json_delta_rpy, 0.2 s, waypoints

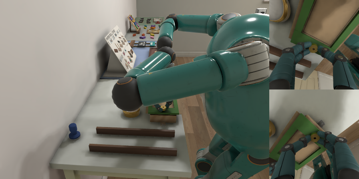R 331 -98 70, 1 -1 -100, -51 -86 0, 15, tips 0 -16 144, 12 17 146, -12 15 145. L 294 64 71, 0 0 -100, -79 -61 0, 16, tips 0 17 145, 12 -15 146, -12 -18 146. Base. Camera 174 802 563, 28 -83 -48, -95 -31 -3

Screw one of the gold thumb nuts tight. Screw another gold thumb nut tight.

{"right": {"position": {"x": -0.7, "y": -0.6, "z": 1.0}, "rotation": {"roll": 0.7, "pitch": 0.1, "yaw": -27.0}, "grip": 0.00, "thumb": {"thumb_x": 0.0, "thumb_y": 22.0, "thumb_z": -10.0}, "index": {"index_x": 0.0, "index_y": -18.3, "index_z": -7.5}, "middle": {"middle_x": 0.0, "middle_y": -15.9, "middle_z": -6.0}}, "left": {"position": {"x": 0.7, "y": 0.7, "z": 0.0}, "rotation": {"roll": -0.4, "pitch": 0.3, "yaw": -27.0}, "grip": 0.01, "thumb": {"thumb_x": 0.0, "thumb_y": -12.0, "thumb_z": -4.0}, "index": {"index_x": 0.0, "index_y": 6.8, "index_z": -1.9}, "middle": {"middle_x": 0.0, "middle_y": 8.8, "middle_z": -2.9}}, "base": {"forward": 0.1, "left": -0.1, "turn_left": 0.0}}
